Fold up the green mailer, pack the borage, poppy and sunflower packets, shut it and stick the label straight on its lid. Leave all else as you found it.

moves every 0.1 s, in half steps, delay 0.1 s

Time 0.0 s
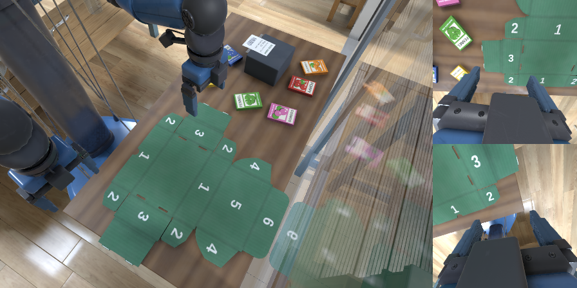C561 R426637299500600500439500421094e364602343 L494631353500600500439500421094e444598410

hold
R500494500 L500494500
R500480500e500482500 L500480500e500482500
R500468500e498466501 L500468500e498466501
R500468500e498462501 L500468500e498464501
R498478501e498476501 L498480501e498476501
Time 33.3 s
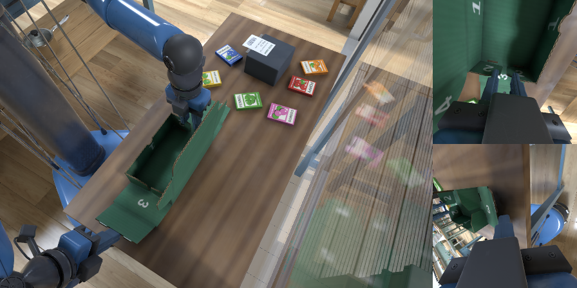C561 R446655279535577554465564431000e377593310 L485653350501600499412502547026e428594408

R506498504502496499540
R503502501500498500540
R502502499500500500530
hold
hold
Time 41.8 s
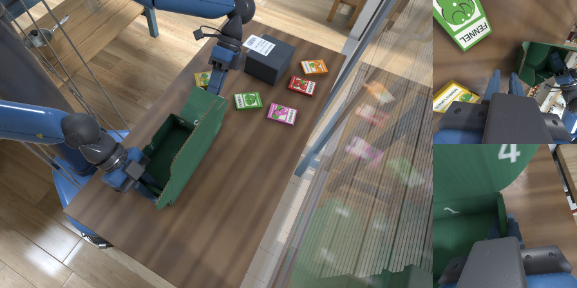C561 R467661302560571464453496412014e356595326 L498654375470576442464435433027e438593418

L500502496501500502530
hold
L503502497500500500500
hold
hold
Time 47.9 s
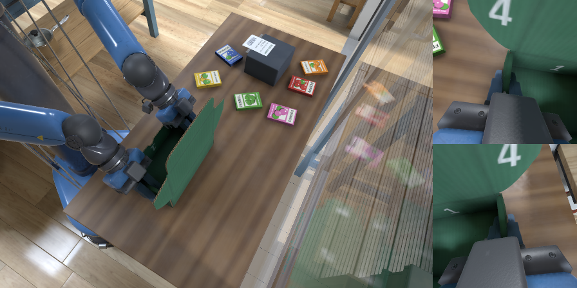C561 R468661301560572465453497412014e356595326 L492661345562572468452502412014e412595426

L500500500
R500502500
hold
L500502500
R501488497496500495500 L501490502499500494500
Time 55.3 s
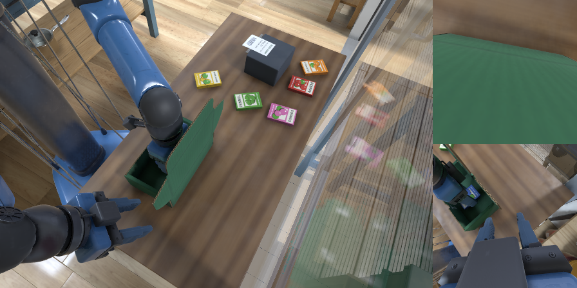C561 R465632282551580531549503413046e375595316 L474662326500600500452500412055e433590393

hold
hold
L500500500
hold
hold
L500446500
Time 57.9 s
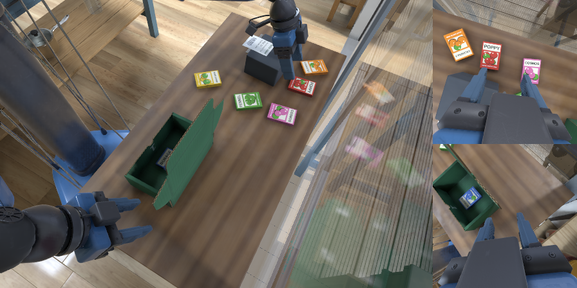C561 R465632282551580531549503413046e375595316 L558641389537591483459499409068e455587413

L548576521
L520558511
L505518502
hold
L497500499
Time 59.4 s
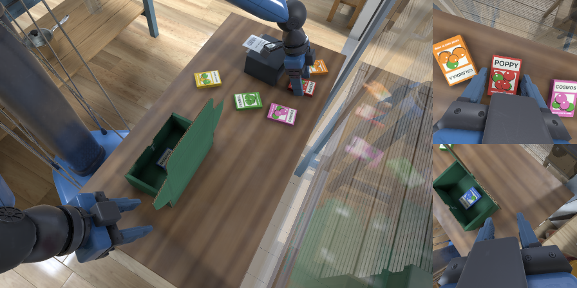C561 R465632282551580531549503413046e375595316 L569664393537591483460499408068e478571412

L498500501
hold
hold
hold
hold
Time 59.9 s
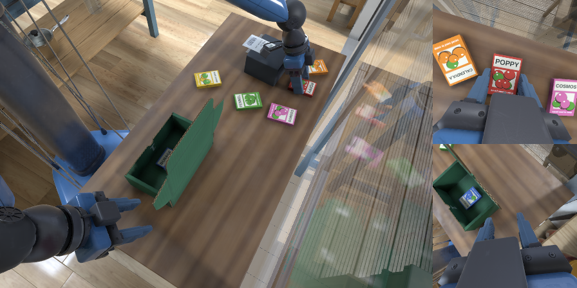C561 R465632282551580531549503413046e375595316 L568664393537591483459499409055e478571413

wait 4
L499498498
hold
hold
hold
L500468500
L500434500
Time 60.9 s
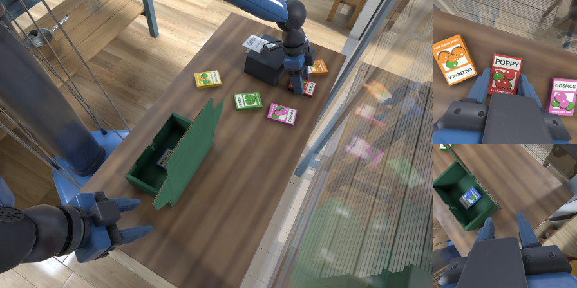C561 R465632282551580531549503413046e375595316 L568663393537592483459499409055e477571412

L496422502
L481422497
L460420489
L430436480
L401468473500502500500
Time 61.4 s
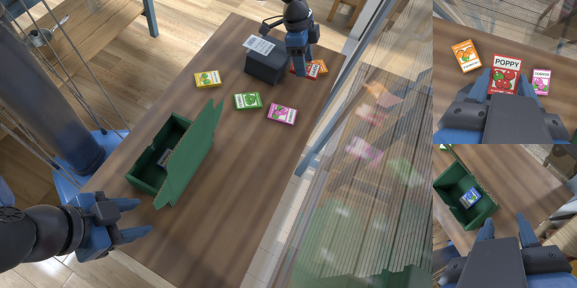C561 R465632282551580531549503413046e375595316 L563642392537591483459500409055e464582414

L384494467
L378500465500502500500
L378500465
L379502467500502500500
L379504467500504500500
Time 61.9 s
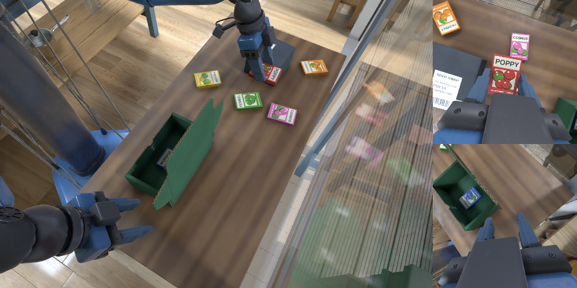C561 R464632282551580531549503413046e375595316 L531639383537591483458500409055e436593415

L380502464
L382502457498504501500
L385502449
L398506435499506503500
L418514415501508502500
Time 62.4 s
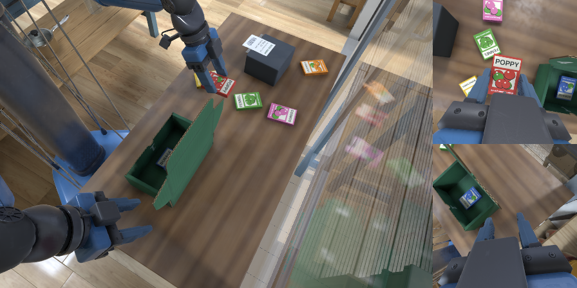C561 R464632282551580531549503413046e375595316 L499640371537591482455500410055e411596423

L435516399
L446512390498502501500
L451506386
L450500384
L453508390
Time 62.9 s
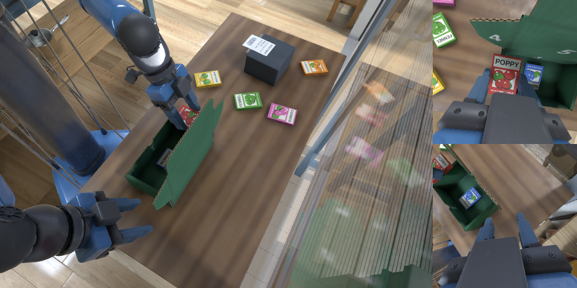C561 R465632282551580531549503413046e375595316 L483642343536591481453500412055e415596422

L458528403
L471548432
L487566469
L497566493
L498552501
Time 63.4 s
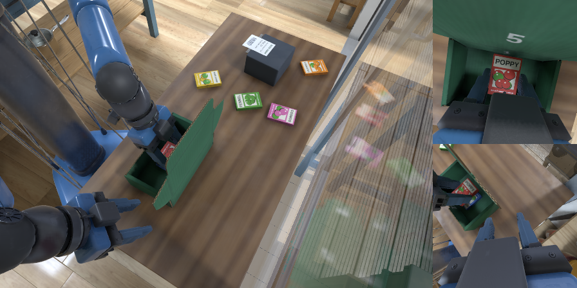C561 R464632282551580531549503413046e375595316 L475652325536591481453500412055e421595409

L498530501500502500513
L500512500
hold
hold
hold
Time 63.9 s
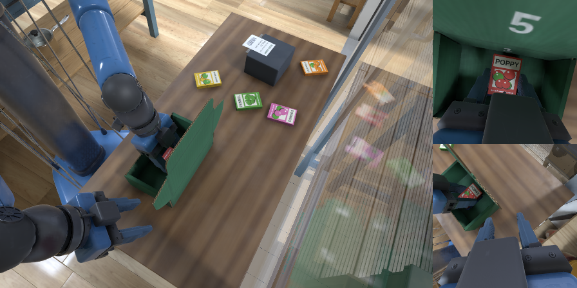C561 R464632282551580531549503413046e375595316 L475660325536591480452500412055e421595409

hold
hold
hold
L500448500
L504402509501500502503
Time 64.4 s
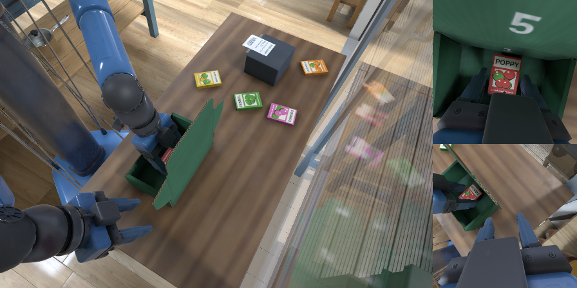C561 R465632282551580531549503413046e375595316 L475660325536591480452500412068e421595409

L516416543506500513500
L533454582512500523506
L544482603516500528500
L547498610518498532503
L546504613518496532500
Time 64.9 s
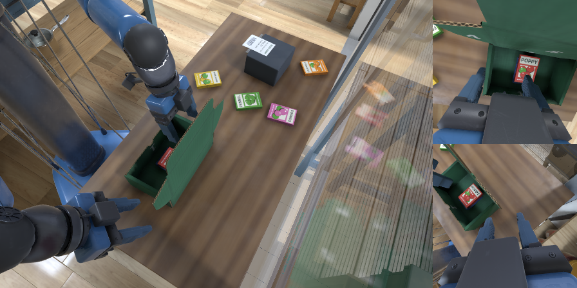C561 R464632282551580531549503413046e375595316 L482643343519597489452500412077e422595412

L545506616514490529500
L535510618510474519500
L525516620507458512500
L515522622503444507500
L513524621502436504500
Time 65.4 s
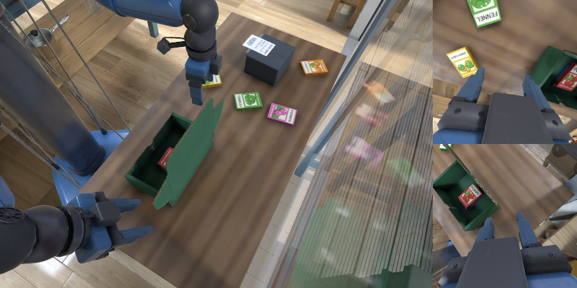C561 R465632282551580531549503413046e375595316 L492646374500600499475499403077e424595415

L509532613502436499500
L508538601502444499500
L504526561502466499500
L502508521502488499500
hold
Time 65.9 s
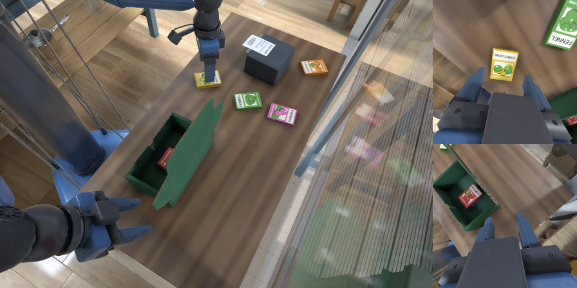C561 R464632283551580531549503413046e375595316 L494653398500600499519499402077e417596420

hold
L501530502
L504558505500502500500
L502556504
L501540502
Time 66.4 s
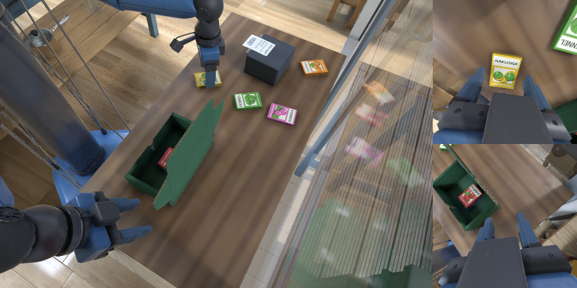C561 R464632282551580531549503413046e375595316 L495661399500600500519500402077e418596420

L500522500
hold
hold
L500498500500500500476
hold
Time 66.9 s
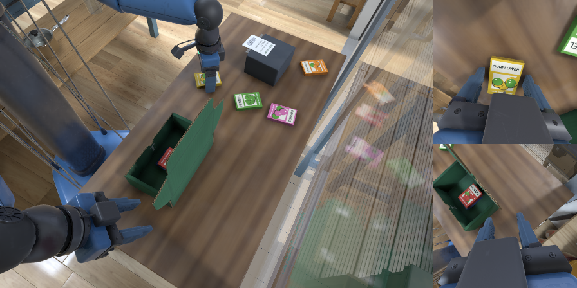C561 R464632282551580531549503413046e375595316 L495666399500600500519500402077e418596420

hold
hold
hold
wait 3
L499450494500506500500
L498408479500512500500
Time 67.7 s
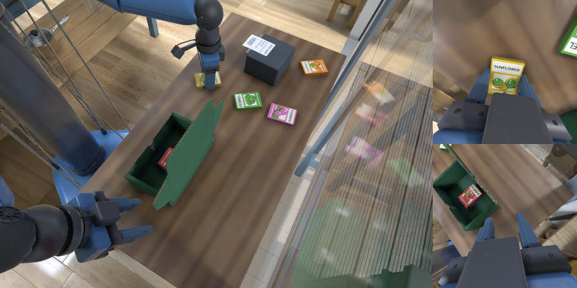C561 R464632282551580531549503413046e375595316 L495665399500600500519500402055e419596420

L493416444500530500500
L489444409500548500500
L488462390500560500500
L486472386500562500500
L483478383500554500500
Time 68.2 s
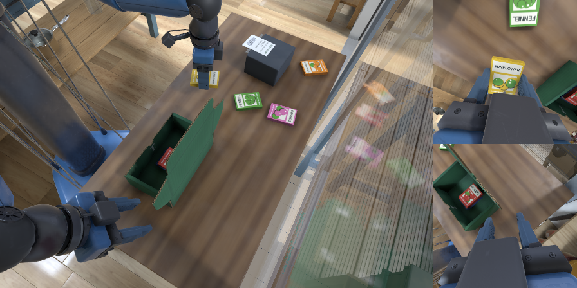C561 R464632282551580531549503413046e375595316 L493647381500600500485500401055e422595417

L476484384498544501500
L465490389498528501500
L455494391498512501500
L451496390
L450500393
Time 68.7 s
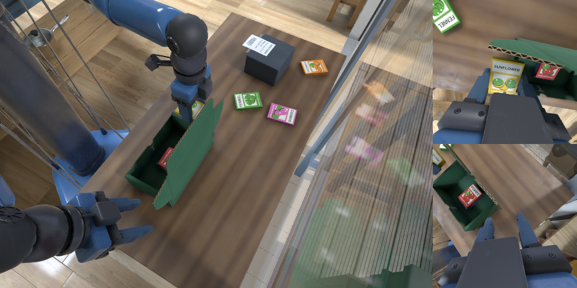C561 R465632282551580531549503413046e375595316 L485644350500600500453500412055e429594407

L452512399
L458526411
L475546446
L490560481
L498554496
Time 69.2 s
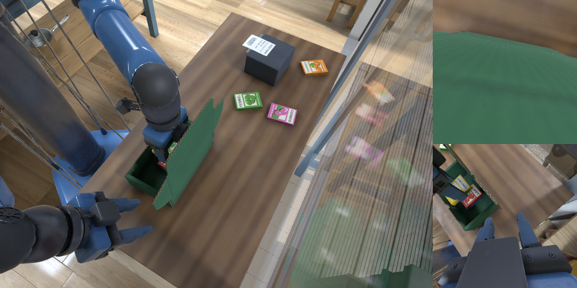C561 R464632282551580531549503413046e375595316 L474649326500600500452500412055e432590394

L500538500500500500513
L500518500
hold
L498500501
hold
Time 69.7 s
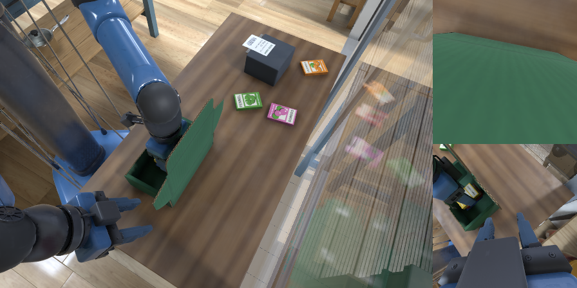C561 R465632282551580531549503413046e375595316 L474658326500600500453500412055e432590393

hold
hold
hold
L502448504497498503500
L504400509493492509493
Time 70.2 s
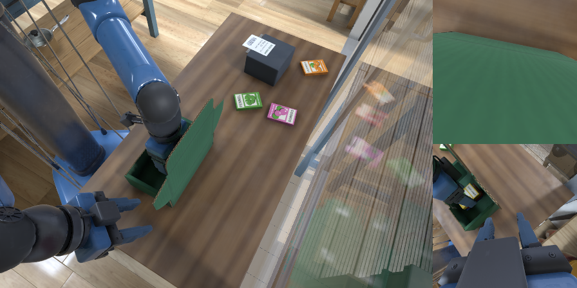C561 R465632282551580531549503413046e375595316 L474658326500600500453500412068e432590394

L508404529482476525500
L512430549470458541486
L519448559465450550500
L521454559463450551479
L523454558463450551500
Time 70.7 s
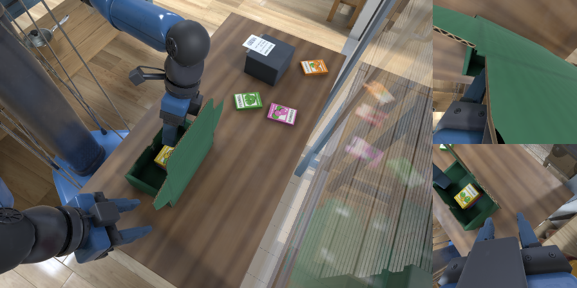C561 R464632282551580531549503413046e375595316 L476638333480596480476476406062e433592404

L523454553464450552495
L525454544467452555500
L532454534471456558496
L538458518475462563500
L544460501477470569500
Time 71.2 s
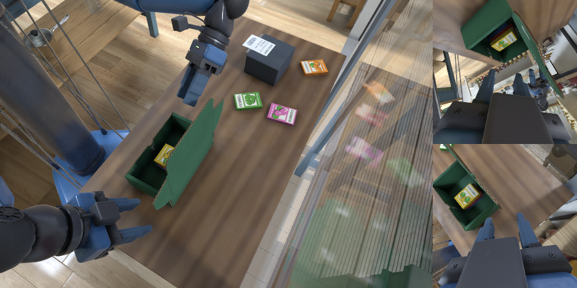C561 R464632282551580531549503413046e375595316 L482626347458565437539450423038e434594414

L547462488481476573500
L550464479484478574496
L551464476484480574500
L547466478486484569500
L531480487492490543500
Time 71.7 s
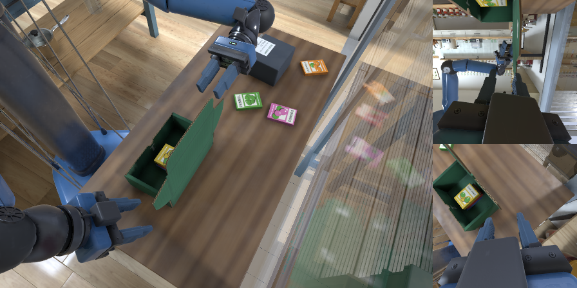C561 R465632282551580531549503413046e375595316 L495615345449518416582481446034e450589413

L509494496497496514500
hold
hold
hold
hold
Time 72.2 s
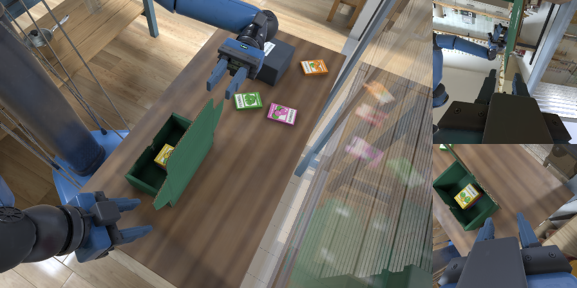C561 R465632282551580531549503413046e375595316 L501611343452500412588501452034e455586412

R510500509499484498500 L494500485
R519500520499468498500 L486500473
R522498521499462498500 L485500470
R522498521501462497497 L485500470
R521500524501464497500 L483498470
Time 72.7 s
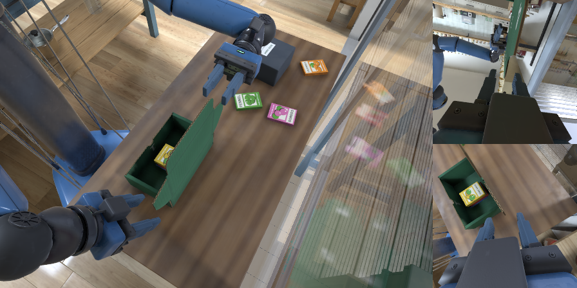C561 R468632286545580540565502424046e380593313 L498612339452500412588501452034e453587410

R519500524499464498500 L485498474500500500466
R515498526500464500494 L491500484
R513498525500468500500
R507498517500482500500
R502500506500494500500
